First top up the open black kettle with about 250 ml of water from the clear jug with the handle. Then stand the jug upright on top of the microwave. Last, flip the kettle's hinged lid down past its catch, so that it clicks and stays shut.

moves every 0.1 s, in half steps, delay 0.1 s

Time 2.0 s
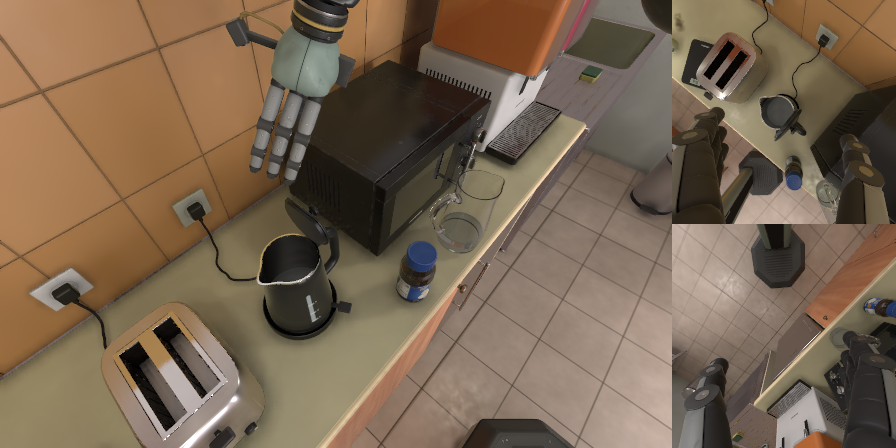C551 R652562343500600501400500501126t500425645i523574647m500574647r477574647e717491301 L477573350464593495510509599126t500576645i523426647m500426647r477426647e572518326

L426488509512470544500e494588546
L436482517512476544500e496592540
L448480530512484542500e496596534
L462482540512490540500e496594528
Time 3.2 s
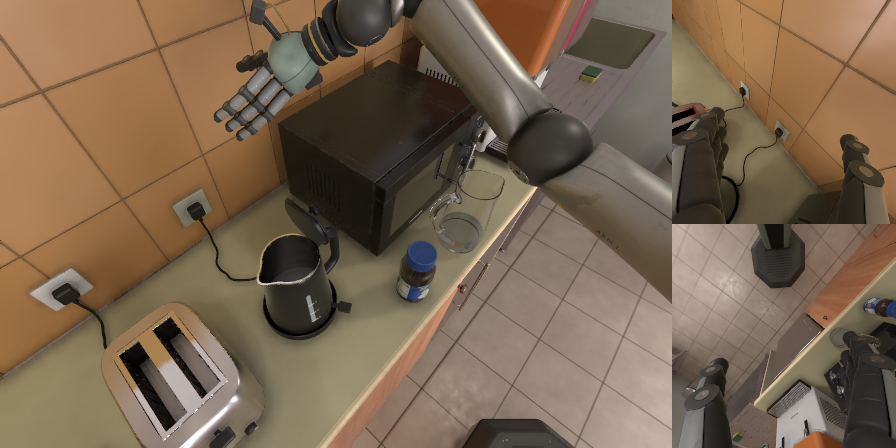C551 R652562343500600501400500501126t500425645i523574647m500574647r477574647e717491301 L457574382413549505498486599126t500576645i523426647m500426647r477426647e569574340

L530550550498514504500e498554490
L530548540498512502500e498546490
L528548532498510500500e498540490
L524542526498508500500e498532490
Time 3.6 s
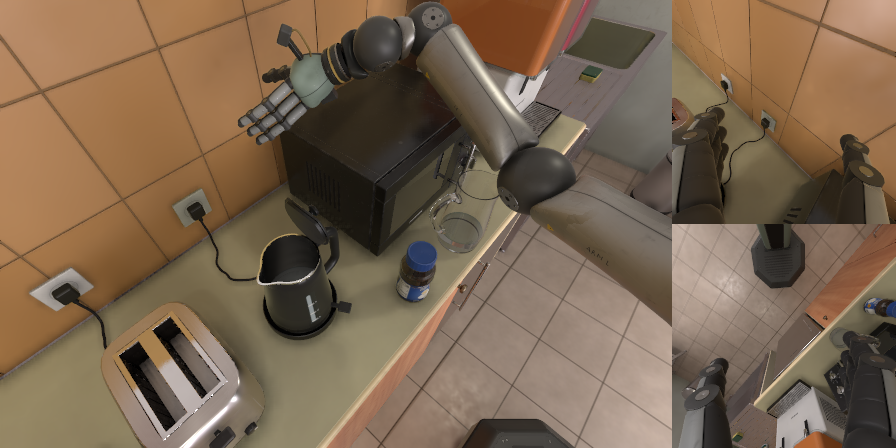C551 R652562343500600501400500501126t500425645i523574647m500574647r477574647e717491300 L463586394413547513507487599126t500576645i523426647m500426647r477426647e570587338

L520536518496506500500e498524492
L516526512e496514494
L510514504500502498500
L506504500500502498500
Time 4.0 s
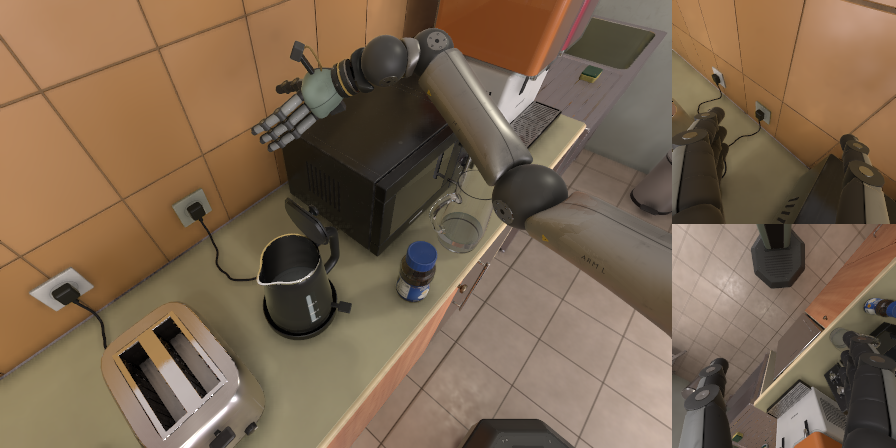C551 R652562343500600500400500501126t500425645i523574647m500574647r477574647e717491300 L466593398413547515511489599126t500576645i523426647m500426647r477426647e569593336

L504498498500502500500
L504496496
hold
hold
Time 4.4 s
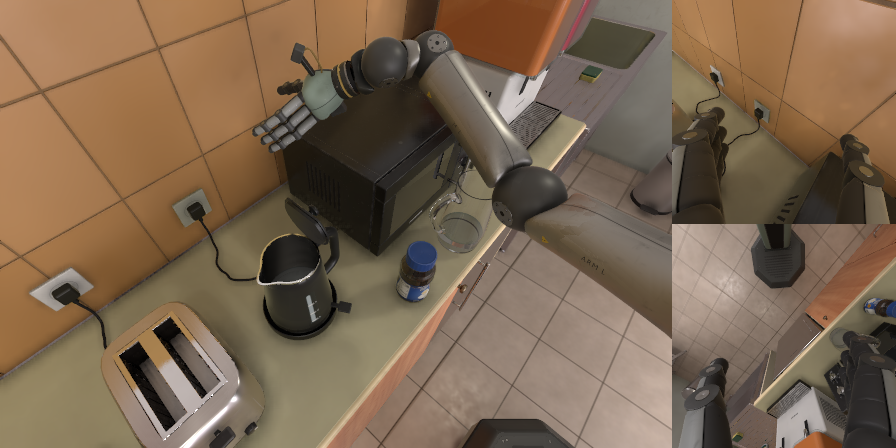C551 R652562343500600501400500501126t500425645i523574647m500574647r477574647e717491301 L467594398413548516512489599126t500576645i523426647m500426647r477426647e569594336

L510496498500502502500
L518494498502504504500
L536494500502506508500
L554490500502510512500
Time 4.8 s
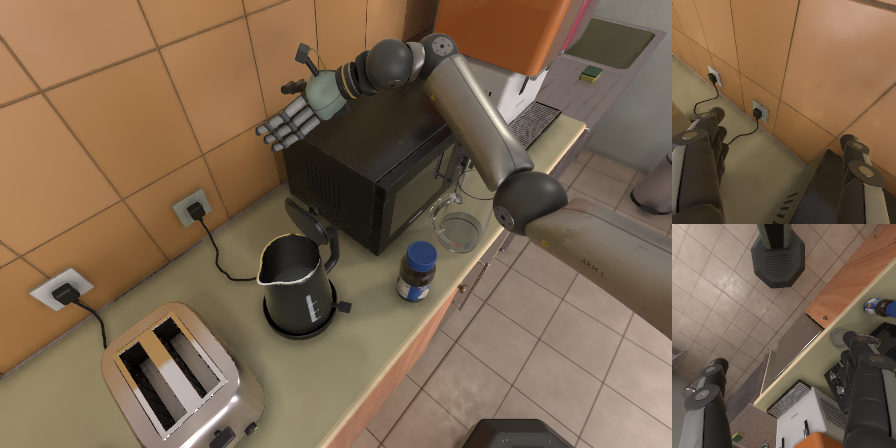C551 R651562343500600500400500501126t500425645i523574647m500574647r477574647e717491301 L469593399413546518514488598126t500576645i523426647m500426647r477426647e570596335

L574490503504516516500
L588490501506518520500
L600494497506520522500
L602498495506520520500e542580452
